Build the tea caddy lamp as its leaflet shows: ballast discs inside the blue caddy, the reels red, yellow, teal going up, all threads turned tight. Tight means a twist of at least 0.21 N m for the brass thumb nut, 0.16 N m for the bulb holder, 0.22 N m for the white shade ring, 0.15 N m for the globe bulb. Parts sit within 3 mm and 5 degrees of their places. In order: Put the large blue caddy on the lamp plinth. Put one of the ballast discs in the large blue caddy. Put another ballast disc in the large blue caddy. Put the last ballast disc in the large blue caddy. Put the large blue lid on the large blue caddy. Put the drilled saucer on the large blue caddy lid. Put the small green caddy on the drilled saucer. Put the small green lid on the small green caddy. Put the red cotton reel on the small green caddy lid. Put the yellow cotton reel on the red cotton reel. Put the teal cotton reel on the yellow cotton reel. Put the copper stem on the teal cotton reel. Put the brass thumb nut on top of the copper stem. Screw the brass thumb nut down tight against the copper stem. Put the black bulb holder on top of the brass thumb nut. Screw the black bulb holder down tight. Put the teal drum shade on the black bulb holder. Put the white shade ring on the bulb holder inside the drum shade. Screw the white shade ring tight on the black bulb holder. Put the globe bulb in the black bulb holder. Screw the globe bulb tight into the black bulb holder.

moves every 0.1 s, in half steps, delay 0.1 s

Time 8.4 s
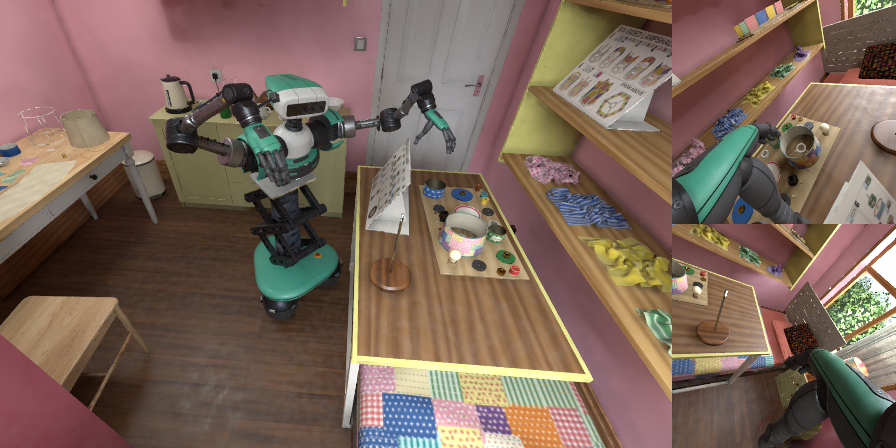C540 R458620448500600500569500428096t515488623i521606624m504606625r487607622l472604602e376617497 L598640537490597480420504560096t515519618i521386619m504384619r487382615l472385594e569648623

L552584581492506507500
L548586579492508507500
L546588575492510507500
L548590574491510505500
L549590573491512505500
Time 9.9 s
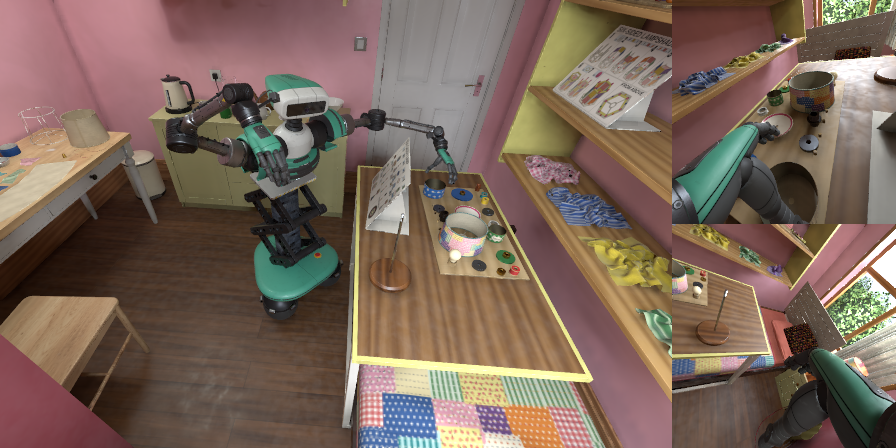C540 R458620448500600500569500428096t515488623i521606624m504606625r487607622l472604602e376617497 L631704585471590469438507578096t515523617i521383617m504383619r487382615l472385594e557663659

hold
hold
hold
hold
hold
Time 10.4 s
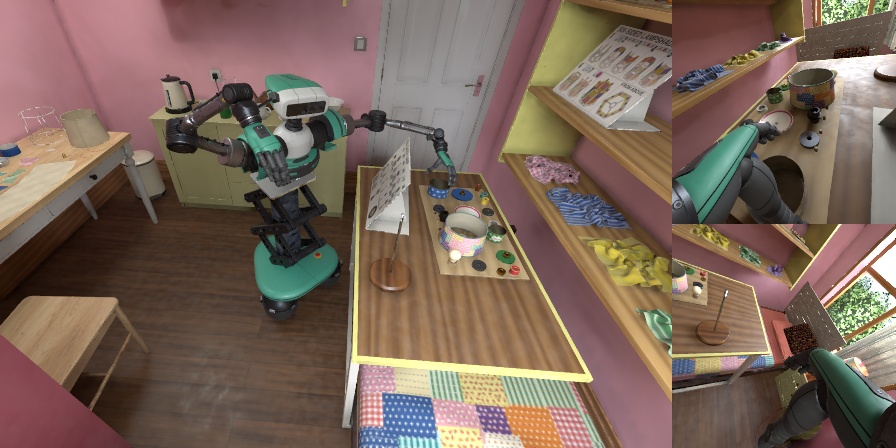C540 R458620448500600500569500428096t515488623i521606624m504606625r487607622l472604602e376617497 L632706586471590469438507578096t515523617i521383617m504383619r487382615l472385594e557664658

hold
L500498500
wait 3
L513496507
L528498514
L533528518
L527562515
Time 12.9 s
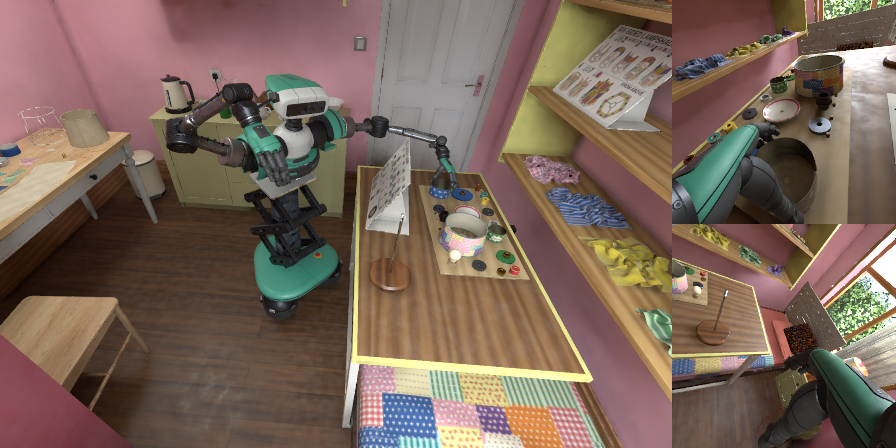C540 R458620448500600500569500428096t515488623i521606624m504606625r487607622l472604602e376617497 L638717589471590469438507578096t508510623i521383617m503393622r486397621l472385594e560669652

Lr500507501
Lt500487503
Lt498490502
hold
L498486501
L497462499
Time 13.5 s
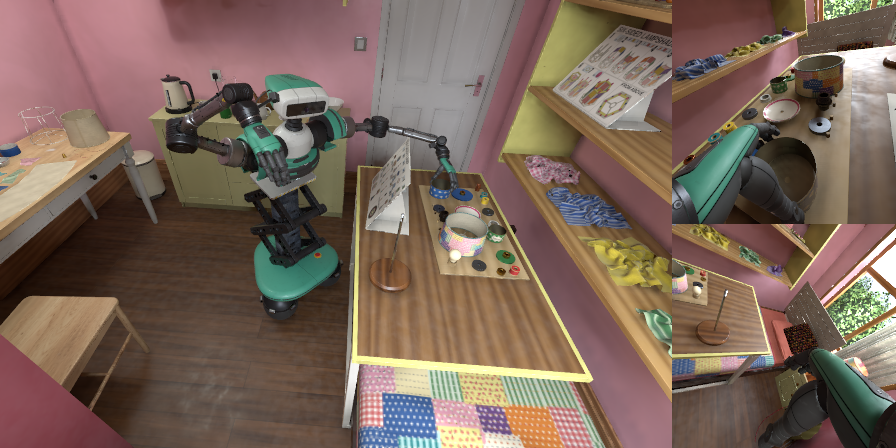C540 R458620448500600500569500428096t515488623i521606624m504606625r487607622l472604602e376617497 L638717589471590469438507578096t509508623i521383617m503393622r486398621l472385594e560669652

L495432491500502500500e502476504
L489410481500506500500
L480398463500508500500
L469400444500512500500
L462402427500514500500
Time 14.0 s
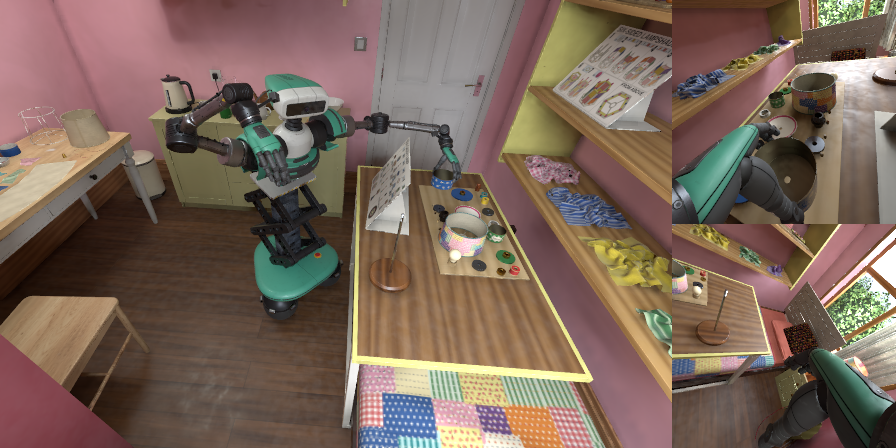C540 R458620448500600500569500428096t515488623i521606624m504606625r487607622l472604602e376617497 L635698584470590470442507581096t509508623i521383617m503393622r485398621l472385594e561665653

L458406420500516500500
L455408418498514501500
L454412416498512501500
L450414413498510501500
L449420412500508500500e517478452
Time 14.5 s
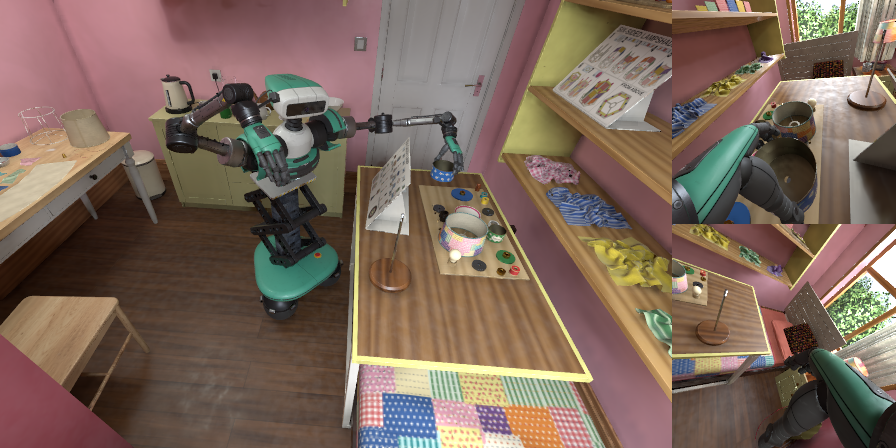C540 R458620448500600500569500428096t515488623i521606624m504606625r487607622l472604602e376617497 L624675564466590474451507587096t509508623i521383617m503393622r485398621l472385594e565662645

L445424409
L444426407500498500500
L440432408498492501500
L439436406498488501500
L435444403500482500500
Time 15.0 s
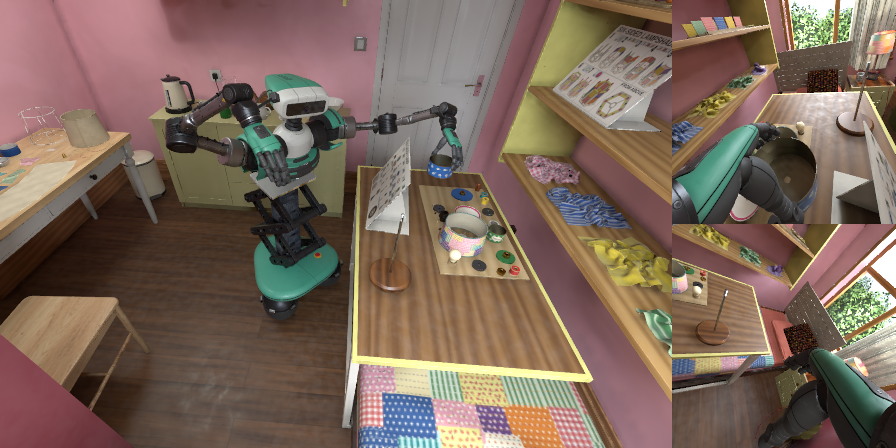C540 R458620448500600500569500428096t515488623i521606624m504606625r487607622l472604602e376617497 L611657541466590473451507587096t509508623i521383617m503393622r485398621l472385594e568657633

L433450400500476500500e504474454
L431456399500472500500e502472453
L429460400498468501500e500470450
L428466398497466499500
L429472395499466498500
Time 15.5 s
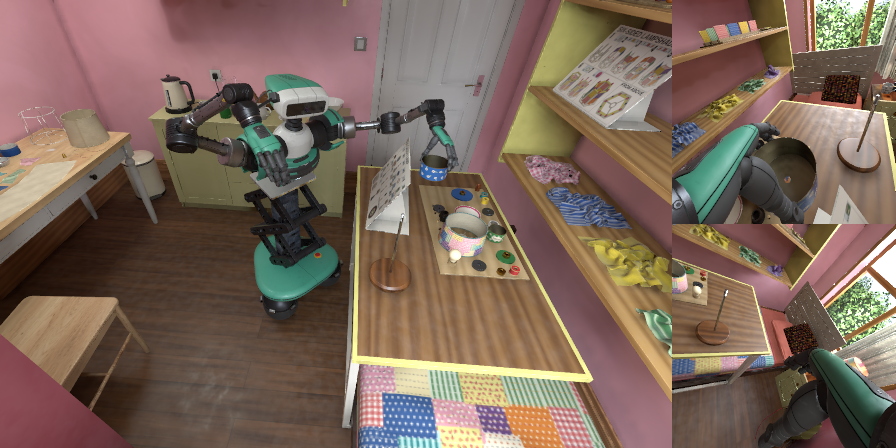C540 R458620448500600500569500428096t515488623i521606624m504606625r487607622l472604602e376617497 L594646516473590467432507573096t509508623i521383617m503393622r485398621l472385594e569651621

L429476393500468500500
L432480389500470500500
L436484387500474500500
L437488386500480500500e457464398
L442490395498486501500e452466405
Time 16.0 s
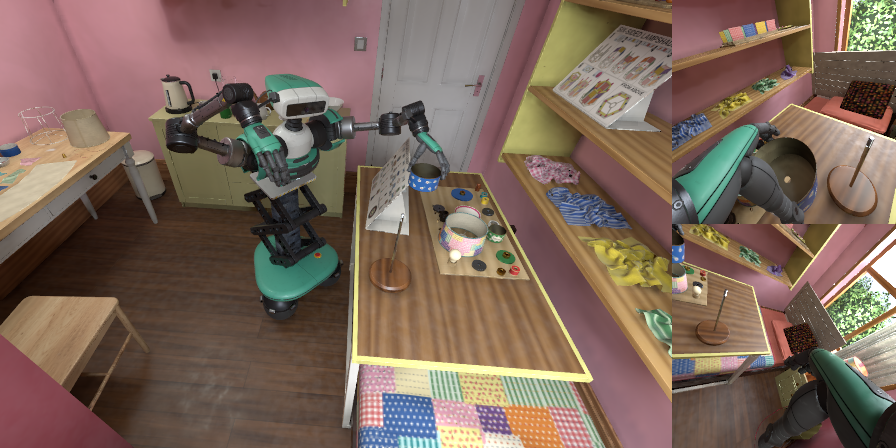C540 R458620448500600500569500428096t515488623i521606624m504606625r487607622l472604602e376617497 L578641488482590461416507554096t509508623i521383617m503393622r485398621l472385594e565643598

L451494406497490499500e451472415
L463498424499492498500
L474504444
L485504465
hold
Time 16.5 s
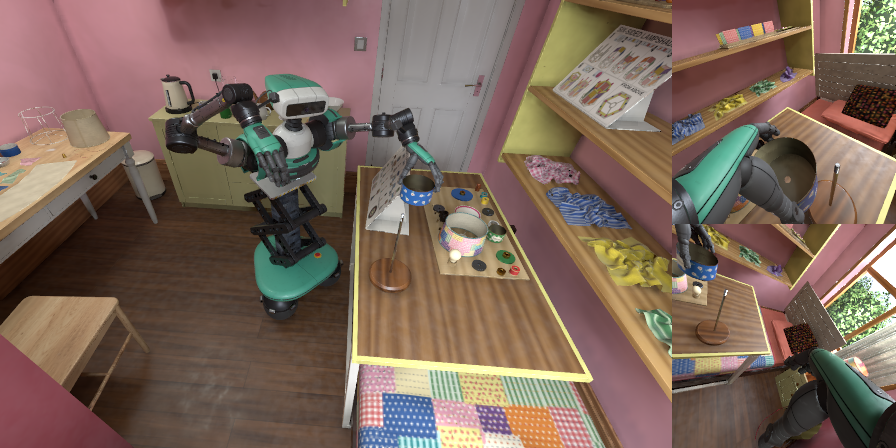C540 R458620448500600500569500428096t515488623i521606624m504606625r487607622l472604602e376617497 L568640468485590460413507548096t509508623i521383617m503393622r485398621l472385594e554637578

L501500497498500501500
hold
hold
L486500483
L471498459
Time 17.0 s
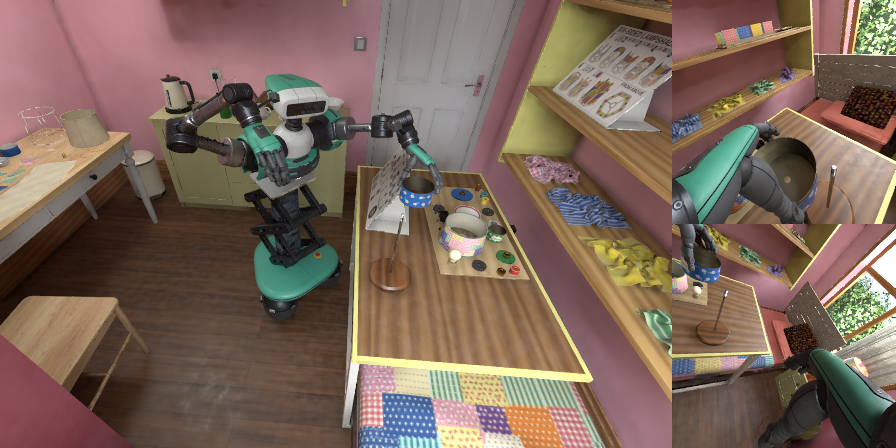C540 R458620448500600500569500428096t515488623i521606624m504606625r487607622l472604602e376617497 L568641467485590459413507548096t509508623i521383617m503393622r485398621l472385594e553637576

L450498429
Re498500501 L441498414e403474423
L445502425e404474434
Re501502497 L462500448e419480453
L485502476
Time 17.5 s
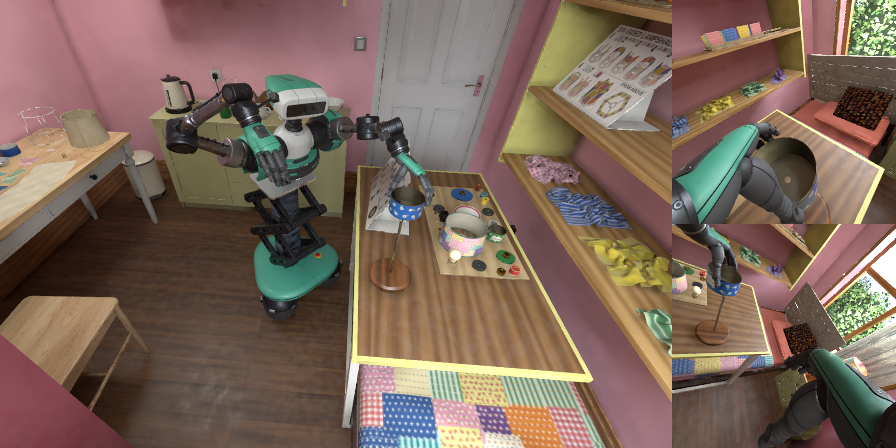C540 R457621448500600500569500428096t515488623i521606624m504606625r487607622l472604602e376617497 L556641450485590460413507549096t509508623i521383617m503393622r485398621l472385594e536633562

hold
hold
hold
hold
hold
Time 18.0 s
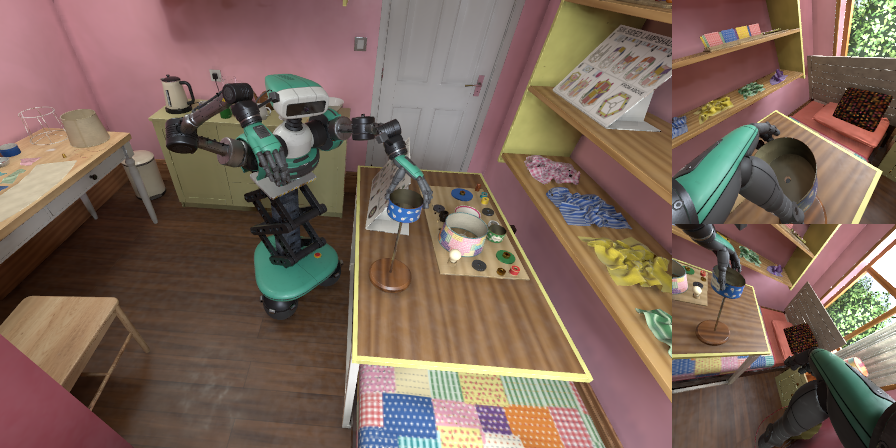C540 R458620448500600500569500428096t515488623i521606624m504606625r487607622l472604602e376617497 L555641448485590459413507548096t509508623i521383617m503393622r485398621l472385595e531632559

hold
L499502503
L500508500
L500512500
L500512500
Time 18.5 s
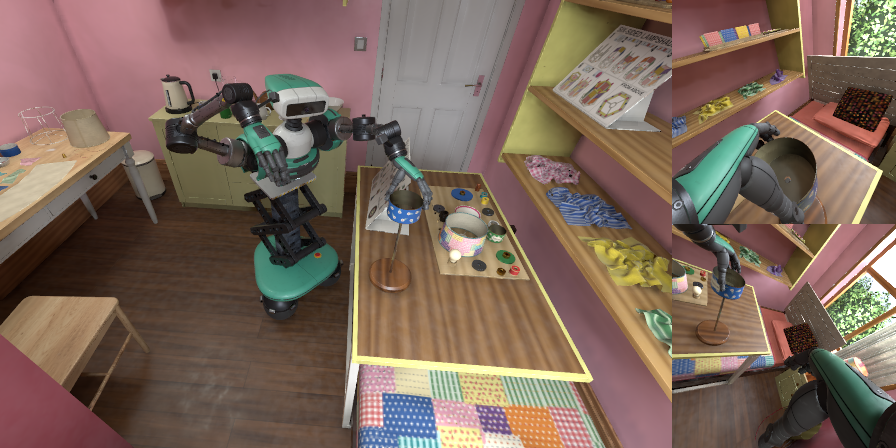C540 R458620448500600500569500428096t515488623i521606624m504606625r487607622l472604602e376617497 L555642448485590459413507548096t509508623i521383617m503393622r485398621l472385595e532633559

hold
L501504502
L498500501
hold
hold
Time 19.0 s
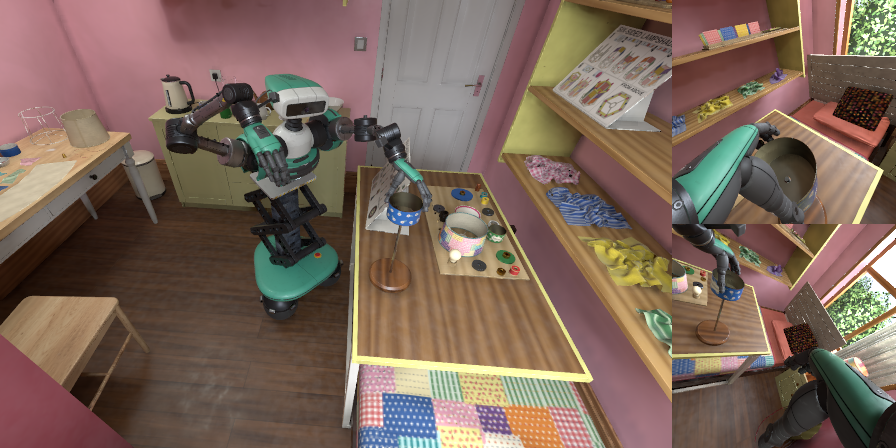C540 R458620448500600500569500428096t515488623i521606624m504606625r487607622l472604602e376617497 L555644448485590459413507548096t509508623i521383617m503393622r485398621l472385595e533634560

L500502500
L500522500
L501546502
L501570502
L501584502
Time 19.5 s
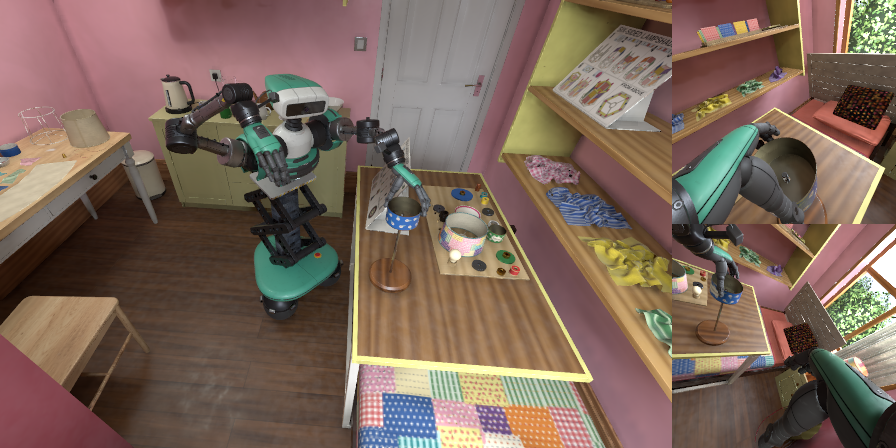C540 R458620448500600500569500428096t515488623i521606624m504606625r487607622l472604602e376617497 L555650448485590459413507548096t509508623i521383617m503393622r485398621l472385595e536636561

L501598502
L501606502
L501608502
L501608502
L501608502
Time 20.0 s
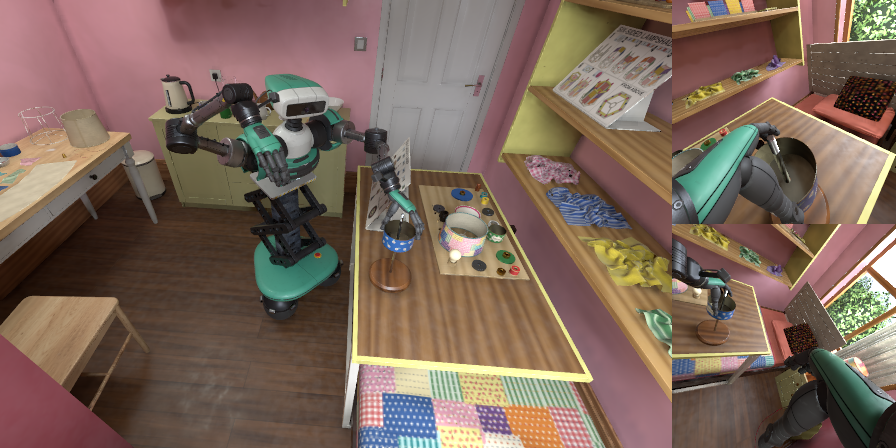C540 R458620448500600500569500428096t515488623i521606624m504606625r487607622l472604602e376617497 L555675448485590459413507548096t509508623i521383617m503393622r485398621l472385595e545648565

L501610502500498500500
L499608503
L501604502
L501590502
L501572502
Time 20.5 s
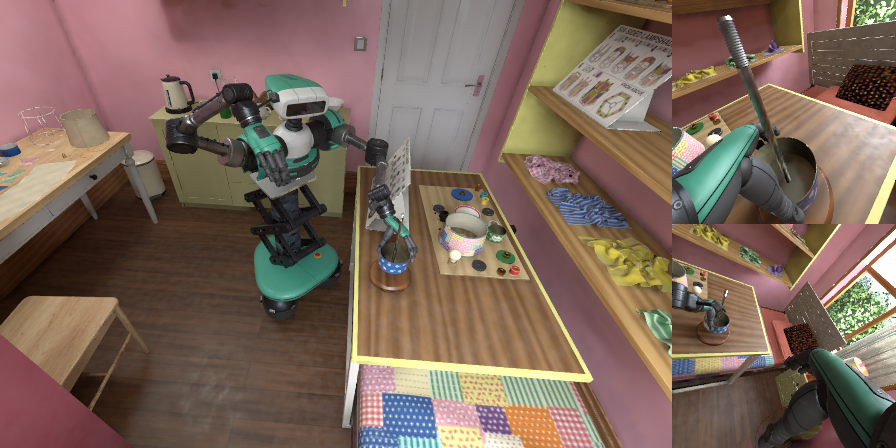C540 R458620448500600500569500428096t515488623i521606624m504606625r487607622l472604602e376617497 L555702448485590459412507548096t509508623i521383617m503393622r485398621l472385595e548662566

L501546502
L501526502
L500510500
L500504500
L501502502502500499500
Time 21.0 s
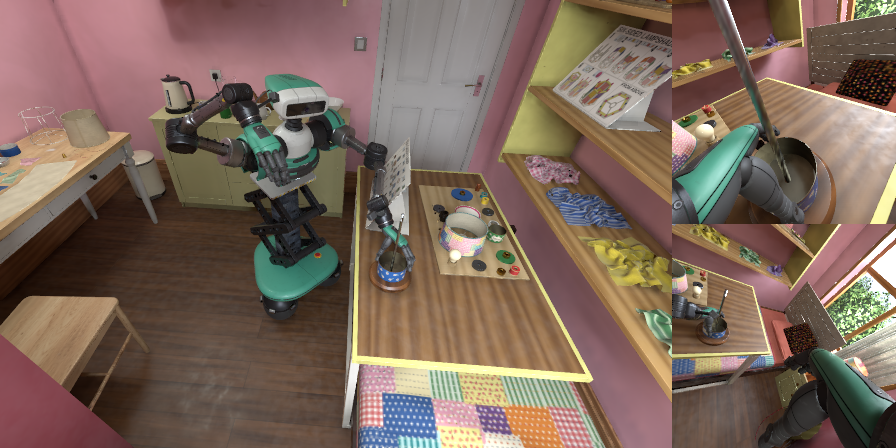C540 R458620448500600500569500428096t515488623i521606624m504606625r487607622l472604602e376617497 L555711448485590459412507548096t509508623i521383617m504393622r485398621l472385595e548667566

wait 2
Lt499495501m500504500r500503501
Lt499500500m499500500r500499500
Lt500501499i500499499m500499499l500499499
Lt499502499i500498498m500498499r500498500l500498498
L500498500i500499499l500499499
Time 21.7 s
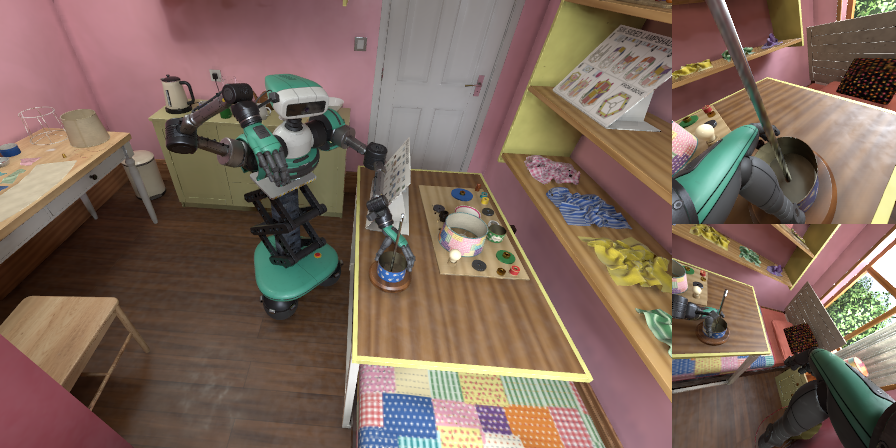C540 R458620448500600500569500428096t515488623i521606624m504606625r487607622l472604602e376617497 L556711448486590460412507548096t510510623i521383617m504392621r486397621l472385594e547667566

Li500501501l500501500
Li500503503m500501501l500502502
Lt503506497i500504503m500499501r501498500l500502502
L505486509t504507497m500497500r501491497
L514470525t505507497i500502501m500496500r501490496
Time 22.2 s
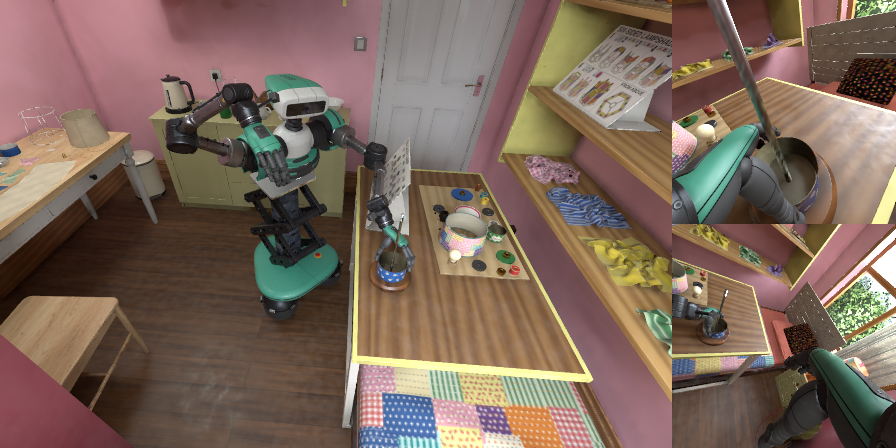C540 R458620448500600500569500428096t515488623i521606624m504606625r487607622l472604602e376617497 L555711448485590460412507548096t510514621i521385619m504390622r486394621l472388597e547667566

L525448546500502500500
L533436564t502503499m500498499r501497498e555468566
L540422576500506500500e559462577
L542416584501510502500t501501500e556464585
L542410589501512502500m500499500e549468589
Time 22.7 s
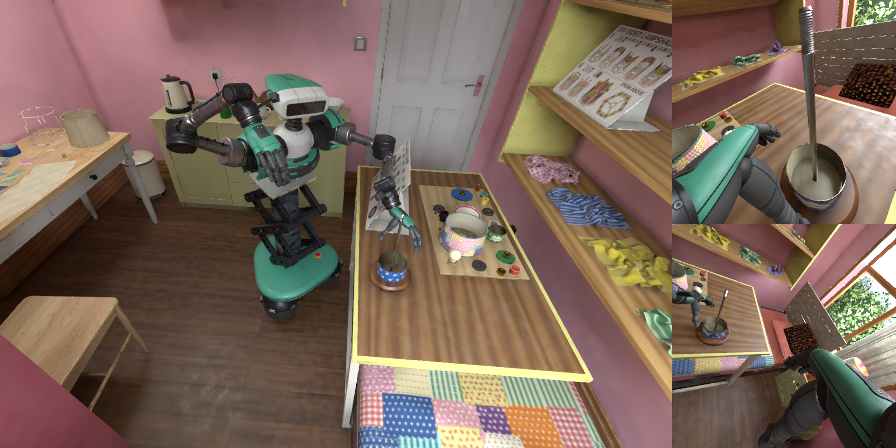C540 R458620448500600500569500428096t515488623i521606624m504606625r487607622l472604602e376617497 L563696462485590460414508550096t514520619i521386620m504386620r488385617l472388597e558661578

L542406589501514502500e541468587
L538404586500514500500e532468583
L537404584500516500500e525470578
L536400583500516500500
L536398583501518502500
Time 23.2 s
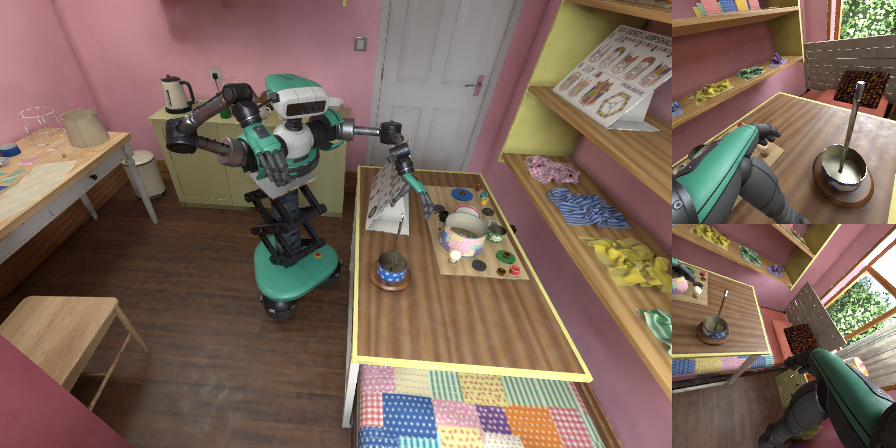C540 R458620448500600500569500428096t515488623i521606624m504606625r487607622l472604602e376617497 L572674484480590461420508560096t515520619i521386620m504386621r488385617l472388597e567654599

L533404576501516502500
L527414565501514502500
L521432550500512500500
L516450537500508500500
L510470522500506500500
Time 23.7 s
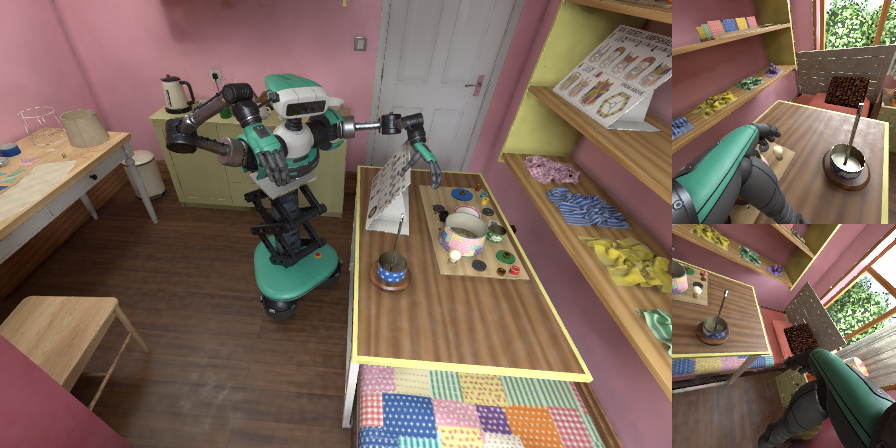C540 R458620448500600500569500428096t515488623i521606624m504606625r487607622l472604602e376617497 L578653500476590464428508569096t515520619i521386620m504386621r488385617l472388597e569649612

L506484511
hold
hold
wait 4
L498502501
hold
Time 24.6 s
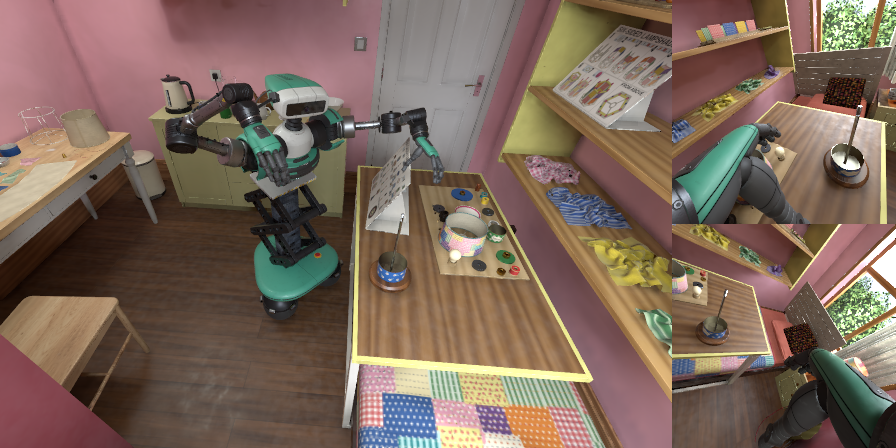C540 R458620448500600500569500428096t515488623i521606624m504606625r487607622l472604602e376617497 L579650502475590464429508570096t515520619i521386620m504386621r488385617l472388597e569648614

hold
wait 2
Lt500499500i499502501m500509501r500502501
Lt500497502i497504502m500538497r499522503l501511506
Lt500493504i495507504m501559478r501561488l503540509
Li495507503m502557457r502568462l506567489
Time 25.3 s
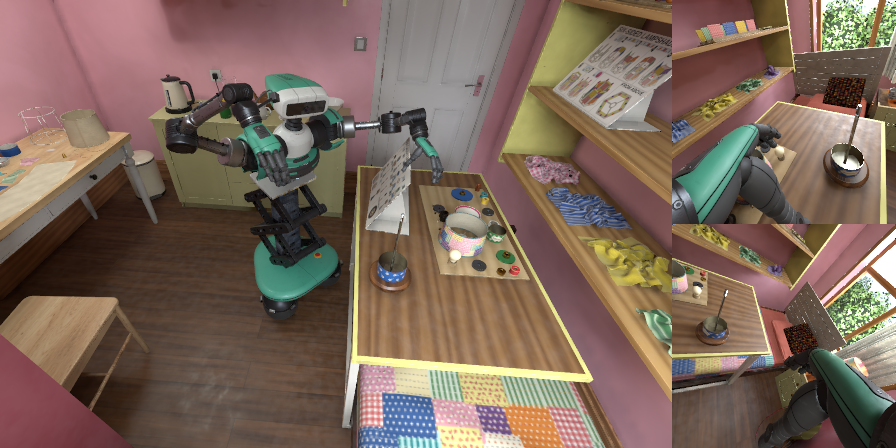C540 R458620448500600500569500428096t515488623i521606624m504606625r487607622l472604602e376617497 L579651502475590464429508570096t515519620i519388621m504410620r487399619l472395601e569648614

Li497505502m502533463r502547449l506559459
Lt500497501m501511479r501516465l502532456
Lm501502493l502506475
Lm500501494r501500494l501499492
Lr501500498l501500498
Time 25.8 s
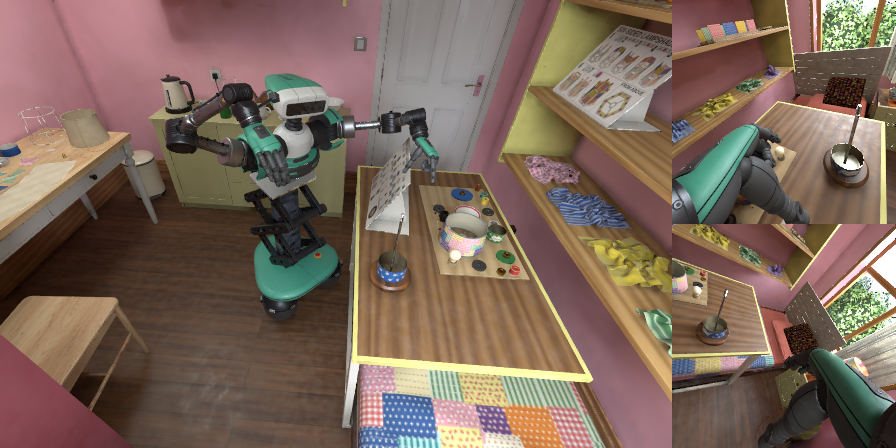C540 R458620448500600500569500428096t515488623i521606624m504606625r487607622l472604602e376617497 L579651502475590464429508570072t515512623i515394623m506456578r489460570l478461563e569648614

Lr500500498
Lr500500498l501500498 B500503501
B499513504
B497528508
B495540511
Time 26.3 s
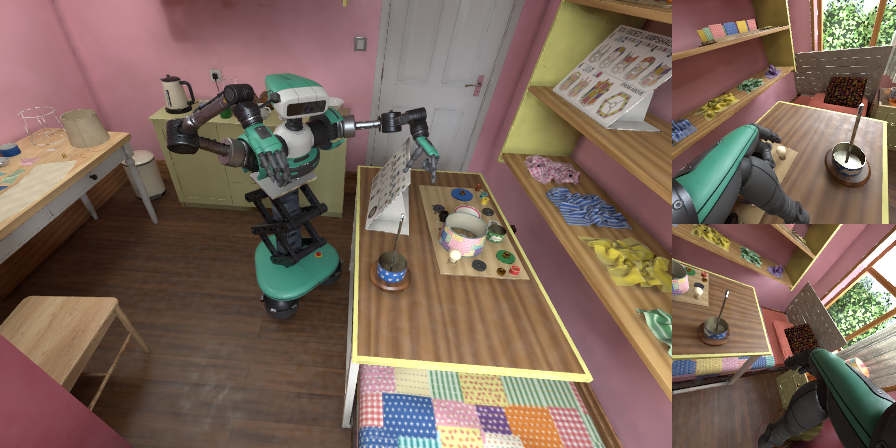C540 R460621449501600501570500429096t515488623i521606624m504606625r487607622l472604602e377617498 L581651504475590465428508569071t515512623i515394623m506457574r490460566l479461560e570648615

B495544512
B495541512
B496531509
L492498490502500499500 B498516505
hold
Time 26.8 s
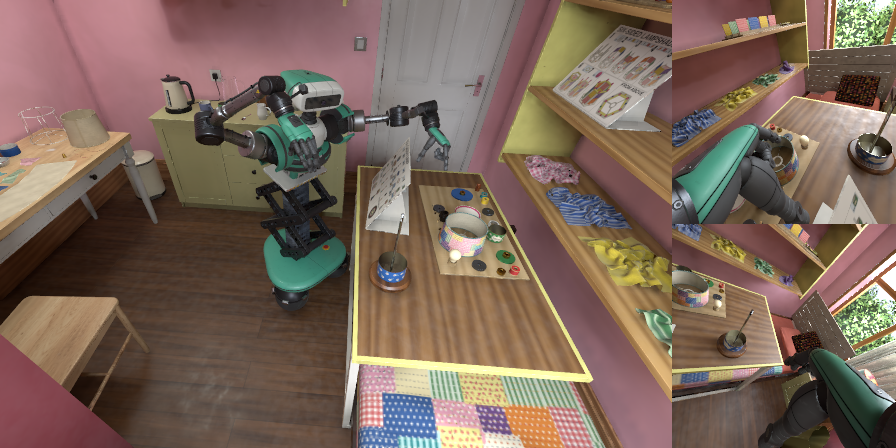C540 R478620467500600499572500431096t515488623i521606624m504606625r487607622l472604602e393617511 L597651526476590463426508567071t515512623i515394623m506457574r490460566l479461559e581648635

hold
hold
hold
hold
hold
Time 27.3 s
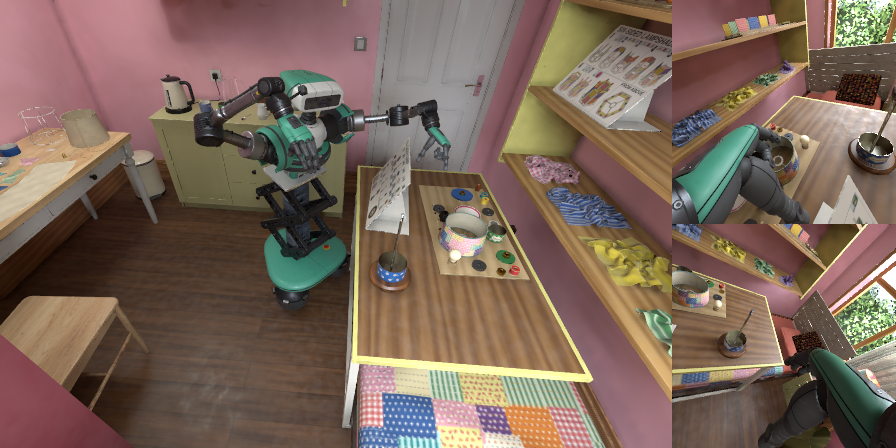C540 R478620467500600500573500431096t515488623i521606624m504606625r487607622l472604602e394617511 L597651526476590464426507566071t515512623i515394623m506457574r490460566l479461559e581648636

hold
hold
hold
hold
hold
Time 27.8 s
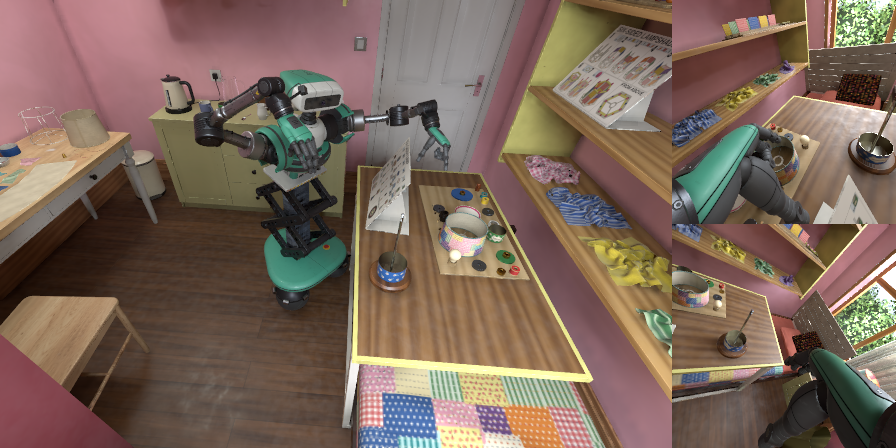C540 R478620466500600500573500431096t515488623i521606624m504606625r487607622l472604602e394617511 L597651525477590464426507566071t515512623i515394623m506457574r490460566l479461559e581648636

hold
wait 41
L517512506503496501500t500491501i500510502
L535526513504494500500t500486501i500516502
L549544530504496500500t500484501i500517501
L551554547504502500500t500497501i500503501
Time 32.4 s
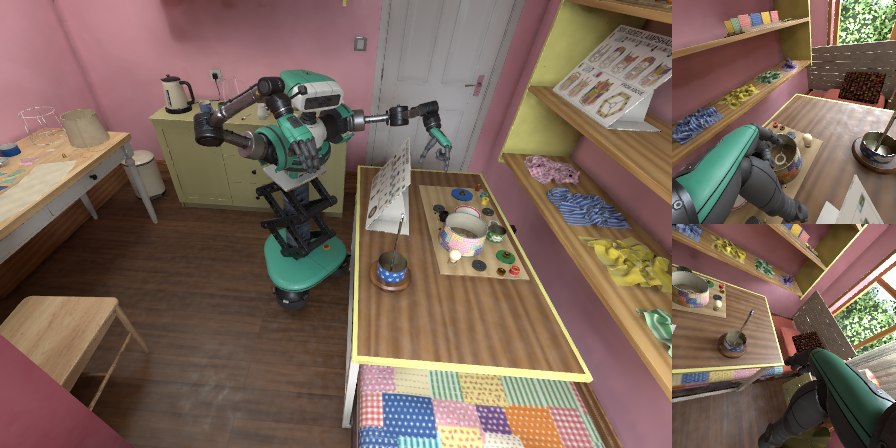C540 R478620466500600500573500431096t515488623i521606624m504606625r487607622l472604602e394617511 L600653527477591465424506565059t515504624i515404625m506457574r490460566l479461559e582649637

L550564566505510502500t500491500i500507500m500500498r500500499l500500499
L545570573504516500500t500498500i500501500m501500500r500501500l500500501
L542578573504520500500t500491500i500508500m500500499r500500499l500500499
L541584566504522500500t501489500i501510500m500500497r500500497l500500498
L543590556504526500500t500499500i500501500m500500501r500499500l500499500e493526538
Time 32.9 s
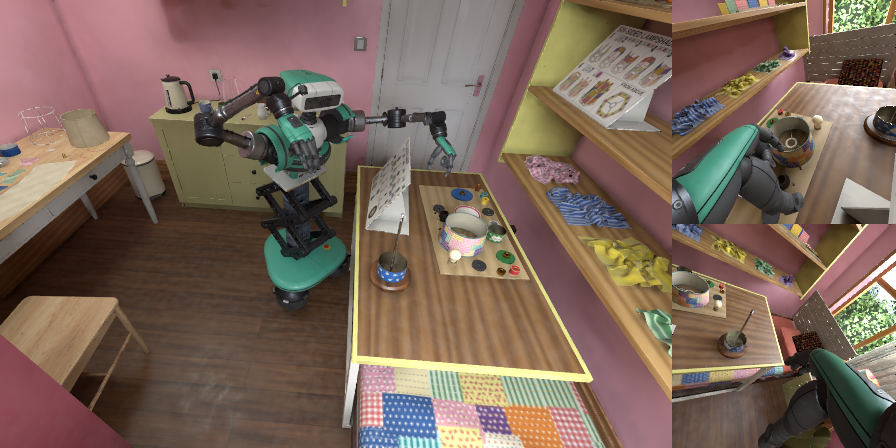C540 R478620466500600500573500431096t515488623i521606624m504606625r487607622l472604602e394617511 L612669542474592470430504572043t515493625i515414626m506457574r490460566l479461559e581657650

L542596548504528500500t500504499i500496499r500500501l500500501e495524523
L543600536503528501500e498528505
L542604527503528501500t500503500e500532488
L542608518502528499500i500499500
L540606510504526498500
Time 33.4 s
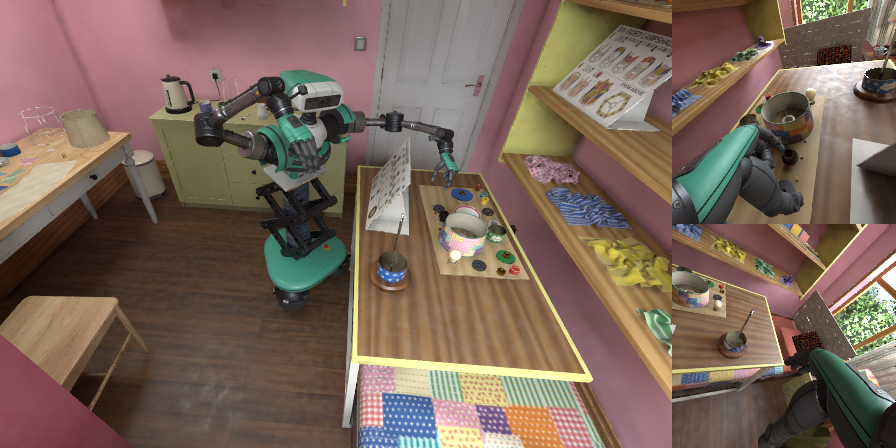C540 R478620466500600500573500431096t515488623i521606624m504606625r487607622l472604602e394617511 L622694553468593480449501586043t515493624i515414625m506457574r490460566l479461559e580664654

L534598504502522499500
L527582499502518499500
L518562499501512497500
L511544499501508497500
L504524500
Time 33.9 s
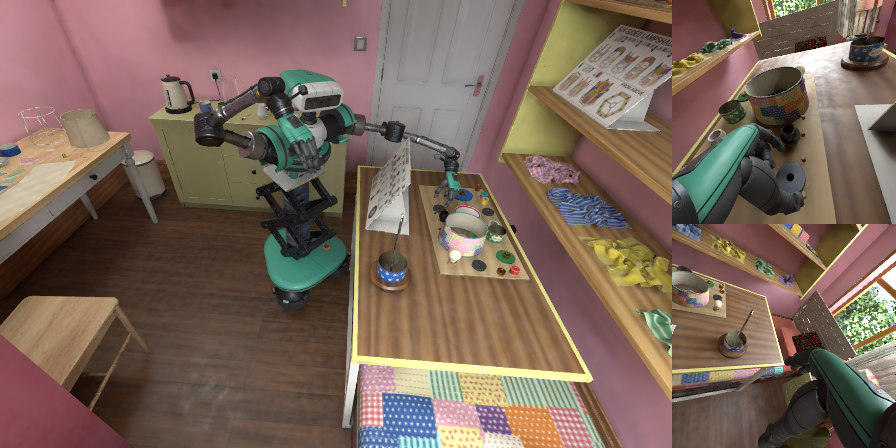C540 R478620466500600500573500431096t515488623i521606624m504606625r487607622l472604602e394617511 L630716555466593487465500594043t515493625i515413625m506457575r490460566l479461559e581672644

hold
L500500500
hold
hold
L501512502500506500500
L499524503500510500500
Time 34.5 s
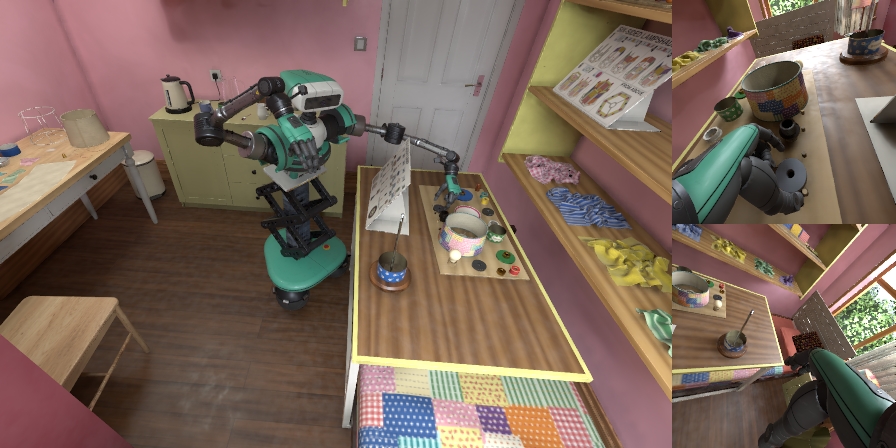C540 R478620466500600500573500431096t515488623i521606624m504606625r487607622l472604602e394617511 L630720555466593488467500594043t515493625i515413625m506457575r490460566l479461559e581674642

L498530501500508500500
L500526500500504500500
L500516500
hold
hold
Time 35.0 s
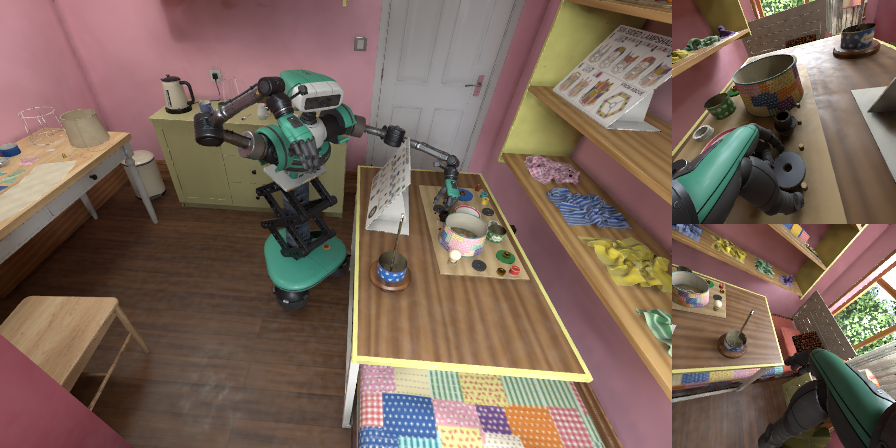C540 R478620466500600500573500431096t515488623i521606624m504606625r487607622l472604602e394617511 L630725555465593490472500596043t515493625i515413625m506457575r490460566l479461559e580676639

Lt500496500i500506500
Lt500490500i500512500
L500502500t500489500i500512500
Lt500490500i500505500
Lt499500500m500500499
Lt500496499i501506499m500500497r500500498l500500498
Lt500492499i501511499r500500497l501500497
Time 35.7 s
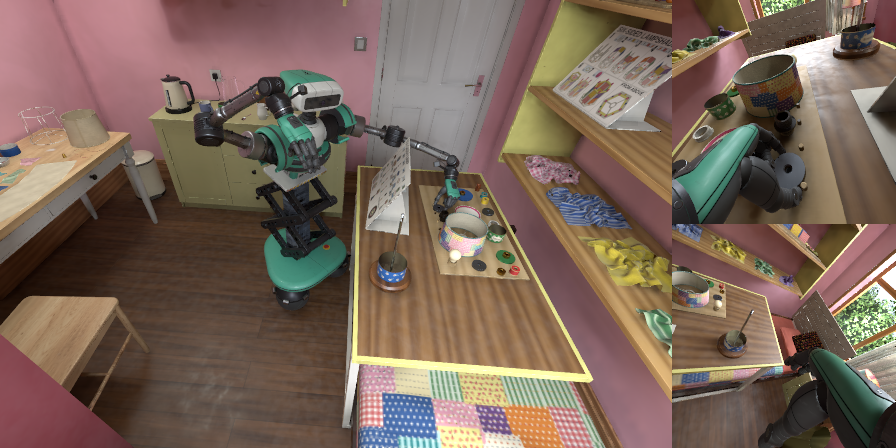C540 R478620466500600500573500431096t515488623i521606624m504606625r487607622l472604602e394617511 L630725555465593490472500596033t516487625i515421625m506457573r490460565l478461559e580676639

Li501510499m500500497
Lt500488499i501513499m500500497r500500497l501499497
Lm500500497r500500497
Lt500487499m500500497l500500498
Lm500500497r500500497l500500498
hold
